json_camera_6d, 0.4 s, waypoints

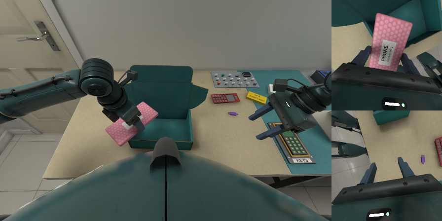R 289 50 439, -41 55 73, 4 -79 62, 60. L -113 33 469, 13 48 86, 74 53 -41, 84. Base. Head 0 52. Camera 538, 0 -61 -79
{"right": {"position": [0.289, 0.050, 0.439], "rotation": [-0.910, -0.284, -0.302, 0.041, -0.786, 0.616], "gripper": 0.060}, "left": {"position": [-0.113, 0.033, 0.469], "rotation": [0.657, -0.697, 0.288, 0.742, 0.530, -0.411], "gripper": 0.084}, "base": [0.000, 0.000, 0.000], "head": [0.001, 0.908]}

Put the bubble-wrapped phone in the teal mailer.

{"right": {"position": [0.289, 0.050, 0.439], "rotation": [-0.910, -0.285, -0.302, 0.041, -0.787, 0.616], "gripper": 0.060}, "left": {"position": [-0.079, 0.041, 0.463], "rotation": [0.694, -0.669, 0.266, 0.706, 0.560, -0.435], "gripper": 0.082}, "base": [0.000, 0.000, -0.001], "head": [0.002, 0.908]}
